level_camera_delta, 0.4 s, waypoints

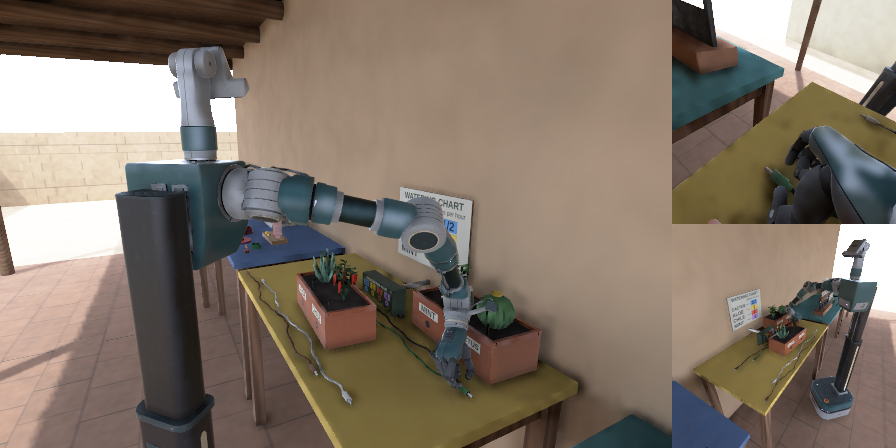R 318 604 798, 27 92 -29, -75 1 -66, 16, tips 17 25 107, 17 69 107, 6 43 74, -10 40 66, -21 39 60. Base. Camera 626, 0 23 97, 100 1 0

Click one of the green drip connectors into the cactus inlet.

R499526499500500500499t500500500i500499500m500500500r500500500l501500500 B500500500
